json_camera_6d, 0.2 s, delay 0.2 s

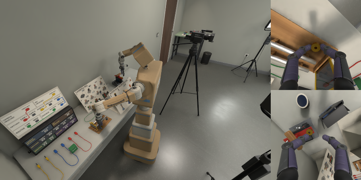R -182 -224 1833, 0 78 63, 40 57 -72, 38, tips 0 -28 146, 0 27 146. L -361 391 1361, 1 78 63, 8 63 -77, 22, tips 0 19 147, 0 -20 147. Base. Camera 2033, 0 -78 -63
{"right": {"position": [-0.182, -0.224, 1.833], "rotation": [0.918, -0.252, 0.308, 0.398, 0.573, -0.717], "gripper": 0.038, "thumb": [0.000, -0.028, 0.146], "index": [0.000, 0.027, 0.146]}, "left": {"position": [-0.361, 0.391, 1.361], "rotation": [0.997, -0.056, 0.059, 0.081, 0.627, -0.775], "gripper": 0.022, "thumb": [0.000, 0.019, 0.147], "index": [0.000, -0.020, 0.147]}, "base": [0.000, 0.000, 0.000]}

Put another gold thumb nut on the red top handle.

{"right": {"position": [-0.186, -0.222, 1.826], "rotation": [0.888, -0.292, 0.356, 0.461, 0.553, -0.694], "gripper": 0.038, "thumb": [0.000, -0.028, 0.145], "index": [0.000, 0.027, 0.146]}, "left": {"position": [-0.361, 0.387, 1.357], "rotation": [0.996, -0.062, 0.065, 0.089, 0.626, -0.774], "gripper": 0.004, "thumb": [0.000, -0.014, 0.127], "index": [0.000, 0.028, 0.116]}, "base": [0.000, 0.000, 0.000]}
